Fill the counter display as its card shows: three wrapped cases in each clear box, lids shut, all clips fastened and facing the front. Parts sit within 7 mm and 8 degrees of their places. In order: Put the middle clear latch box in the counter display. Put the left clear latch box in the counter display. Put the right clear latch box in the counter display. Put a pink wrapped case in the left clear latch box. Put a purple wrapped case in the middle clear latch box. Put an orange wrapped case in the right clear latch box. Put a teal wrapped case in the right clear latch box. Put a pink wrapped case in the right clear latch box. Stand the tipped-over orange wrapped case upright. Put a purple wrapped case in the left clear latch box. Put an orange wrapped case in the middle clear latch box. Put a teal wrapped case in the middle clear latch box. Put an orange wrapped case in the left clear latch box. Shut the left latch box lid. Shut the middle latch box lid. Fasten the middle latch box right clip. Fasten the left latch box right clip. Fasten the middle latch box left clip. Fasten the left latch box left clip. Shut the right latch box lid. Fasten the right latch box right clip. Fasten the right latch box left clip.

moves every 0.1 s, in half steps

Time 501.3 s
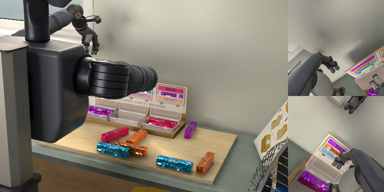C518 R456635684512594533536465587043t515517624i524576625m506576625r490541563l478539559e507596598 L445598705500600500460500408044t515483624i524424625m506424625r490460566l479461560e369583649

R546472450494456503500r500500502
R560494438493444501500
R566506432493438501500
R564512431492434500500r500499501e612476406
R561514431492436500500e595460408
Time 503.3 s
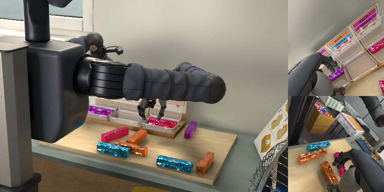C518 R516642615489599498403489480043t515517624i524576625m506576625r490540566l479540559e557590548 L472622653500600500460500408044t515483624i524424625m506424625r490460566l479461560e386598647

R561514431500436492500e505484490 L558548391500502500500e572514484
R561514431502436490500e506484486 L558548391e573478488
R561514431503436492500e508490479 L556548390e581460486
R562514428503436492500e509492471 L556548390e588486472
R560514432503438492500 L558550391e590524453
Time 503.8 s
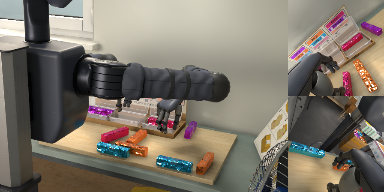C518 R532645596496600498431496428043t515517624i524576625m506576625r490540566l479540559e559587542 L488635623500600501459501409044t515483624i524424625m506424625r490460566l479461560e408596641

R554512440503444494500 L558550391497502500500e588544439
R541508452503456494500 L555552397
R526506469502470496500 L549554405
R515504484500484497500 L536552427
L520544460
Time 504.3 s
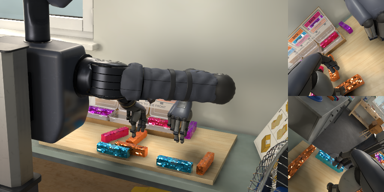C518 R542647585499600500460500408043t515517624i524576625m506576625r490540566l479540559e560586535 L501650596500600500458500409044t515483624i524424625m506424625r490460566l479461560e428607624

R500500500 L508530485
hold
L499502501
hold
hold
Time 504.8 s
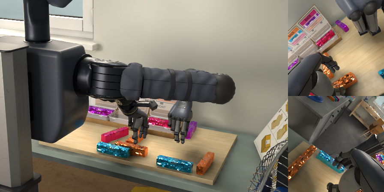C518 R542647585500600500460500408043t515517624i524576625m506576625r490540566l479540559e560586535 L503653594500600500458500409044t515483624i524424625m506424625r490460566l479461560e429609623

L500518500t500494500i500505500m500505500
L499536501
L499538501t500494500m500505500e489536488
L499530499t500496500i500505500m500505500e488544484
L499518499503500500500t500496500m500505500e492528488
